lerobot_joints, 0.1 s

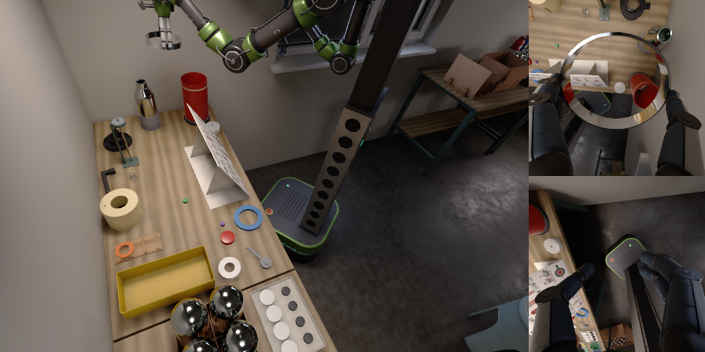R joints 1 -8 133 32 -98 137, 413 -169 387, 0 0 -100, -59 -81 0, 64, tips 0 -41 146, 12 40 147, -12 40 147. L joints 10 39 92 23 -100 140, 686 300 523, 2 13 -99, 79 -61 -6, 126, tips 0 78 144, 12 -78 144, -12 -78 144. Torso joints 798. Base. Camera -206 1133 1041, 27 -62 -74, -86 -50 11
{"right_j1.pos": 1.2, "right_j2.pos": -7.7, "right_j3.pos": 133.2, "right_j4.pos": 32.2, "right_j5.pos": -98.3, "right_j6.pos": 137.4, "right_grip.pos": 50, "right_thumb_x.pos": 0.0, "right_thumb_y.pos": -40.7, "right_thumb_z.pos": 145.5, "right_index_x.pos": 11.5, "right_index_y.pos": 39.9, "right_index_z.pos": 146.7, "right_middle_x.pos": -11.5, "right_middle_y.pos": 39.9, "right_middle_z.pos": 146.7, "left_j1.pos": 9.8, "left_j2.pos": 39.3, "left_j3.pos": 91.9, "left_j4.pos": 22.6, "left_j5.pos": -99.9, "left_j6.pos": 140.3, "left_grip.pos": 100, "left_thumb_x.pos": 0.0, "left_thumb_y.pos": 78.2, "left_thumb_z.pos": 144.1, "left_index_x.pos": 11.5, "left_index_y.pos": -77.9, "left_index_z.pos": 144.4, "left_middle_x.pos": -11.5, "left_middle_y.pos": -78.1, "left_middle_z.pos": 144.2, "t1.pos": 797.6, "forward.pos": 0.0, "left.pos": 0.0, "turn_left.pos": 0.0}

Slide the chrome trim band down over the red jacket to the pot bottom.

{"right_j1.pos": 1.3, "right_j2.pos": -8.4, "right_j3.pos": 134.2, "right_j4.pos": 32.3, "right_j5.pos": -98.4, "right_j6.pos": 137.3, "right_grip.pos": 51, "right_thumb_x.pos": 0.0, "right_thumb_y.pos": -41.0, "right_thumb_z.pos": 145.5, "right_index_x.pos": 11.5, "right_index_y.pos": 40.4, "right_index_z.pos": 146.7, "right_middle_x.pos": -11.5, "right_middle_y.pos": 40.3, "right_middle_z.pos": 146.8, "left_j1.pos": 9.9, "left_j2.pos": 38.7, "left_j3.pos": 93.5, "left_j4.pos": 22.7, "left_j5.pos": -100.7, "left_j6.pos": 140.6, "left_grip.pos": 98, "left_thumb_x.pos": 0.0, "left_thumb_y.pos": 67.2, "left_thumb_z.pos": 148.3, "left_index_x.pos": 11.5, "left_index_y.pos": -69.7, "left_index_z.pos": 147.9, "left_middle_x.pos": -11.5, "left_middle_y.pos": -70.6, "left_middle_z.pos": 147.2, "t1.pos": 797.6, "forward.pos": 1.4, "left.pos": 0.4, "turn_left.pos": 0.0}
